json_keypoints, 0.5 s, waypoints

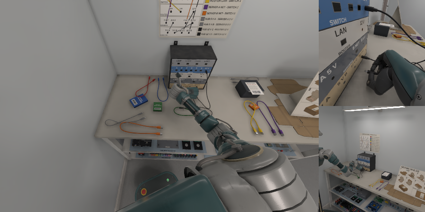R 543 -449 20, 43 -35 -83, -40 -90 17, 0, tips 17 35 107, 19 55 108, 7 44 67, -10 41 59, -22 40 53. Base. Camera 120 -32 632, 53 -21 -82, -37 -93 0
{"arm": {"points": [491.5, -407.0, 119.7, 547.5, -440.2, 18.4, 539.5, -458.2, 21.9], "thumb": [17.4, 35.1, 106.7], "index": [18.6, 55.0, 108.2], "middle": [6.6, 44.0, 66.5], "ring": [-9.8, 41.3, 59.2], "little": [-21.5, 40.2, 53.5]}, "base": [0.0, 0.0, 0.000]}

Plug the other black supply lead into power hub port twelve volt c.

{"arm": {"points": [512.7, -394.0, 119.9, 557.7, -442.3, 19.2, 550.2, -459.5, 26.1], "thumb": [17.5, 38.2, 105.0], "index": [18.7, 51.9, 106.3], "middle": [6.3, 44.1, 67.3], "ring": [-9.9, 41.3, 59.5], "little": [-21.5, 40.7, 54.6]}, "base": [0.1, 0.1, 0.000]}
